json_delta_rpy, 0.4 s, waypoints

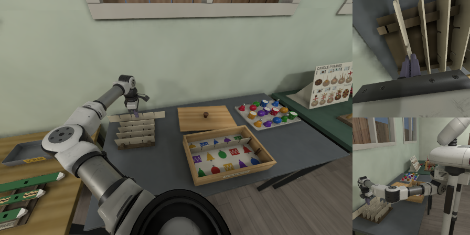R 772 294 75, -1 1 -100, -98 -21 1, 2. Base. Camera 252 6 581, 71 5 -70, 8 -100 0

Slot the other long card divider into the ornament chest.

{"arm": {"position": {"x": -19.2, "y": -44.6, "z": 67.0}, "rotation": {"roll": 0.0, "pitch": -0.1, "yaw": 0.3}, "grip": 0.00}, "base": {"forward": -0.2, "left": -0.2, "turn_left": 0.0}}
